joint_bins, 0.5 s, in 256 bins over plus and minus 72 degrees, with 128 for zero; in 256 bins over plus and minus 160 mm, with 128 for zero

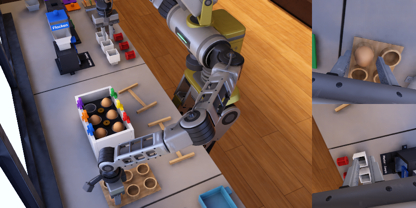R joints 125 90 -115 127 -84 98 -52, 308 -361 220, 0 0 -100, 100 0 0, 22. L joints 92 43 -119 69 -78 65 22, 531 330 52, 0 0 -100, 0 -100 0, 56. Torso joints 407. Base. Camera 629 900 1070, -29 -64 -71, -91 41 0

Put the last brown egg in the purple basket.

128 128 128 128 128 128 128 51 128 128 128 128 128 128 128 126 128 128 128 128
